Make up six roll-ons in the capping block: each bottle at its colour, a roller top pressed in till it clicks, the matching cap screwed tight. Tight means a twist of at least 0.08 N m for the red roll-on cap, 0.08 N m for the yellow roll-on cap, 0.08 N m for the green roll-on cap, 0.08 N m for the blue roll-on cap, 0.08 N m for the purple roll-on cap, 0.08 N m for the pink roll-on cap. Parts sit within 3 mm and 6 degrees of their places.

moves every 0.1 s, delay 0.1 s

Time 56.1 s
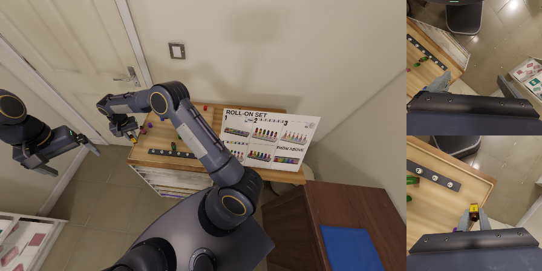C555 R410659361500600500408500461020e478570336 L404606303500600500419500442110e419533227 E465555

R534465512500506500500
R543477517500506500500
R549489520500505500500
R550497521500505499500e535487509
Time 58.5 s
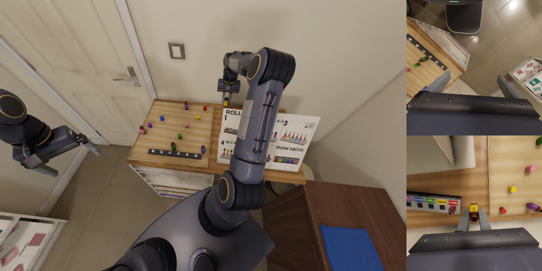C555 R533643414500600500401500513020e544553343 L404606303500600500419500442110e418533227 E465555

R554499506500506499500
R554501504500506499500
R550509501500506500500
R542518500501506500500
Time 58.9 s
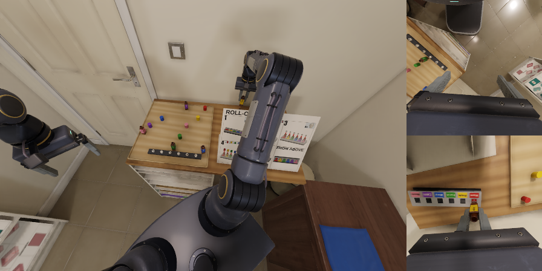C555 R560644417500600500403500523020e551556344 L404606303500600500419500442110e418533227 E465555

R528529499501505500500
R513536498500504500500
R505533498500504499500
R501524499
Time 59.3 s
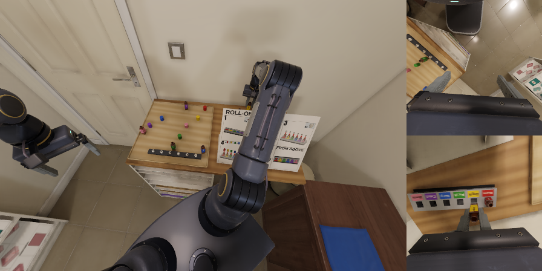C555 R570657417500600500405500530020e556563348 L404606303500600500419500442110e418533227 E465555

R500514499501501500500
R500509498
hold
R499501499
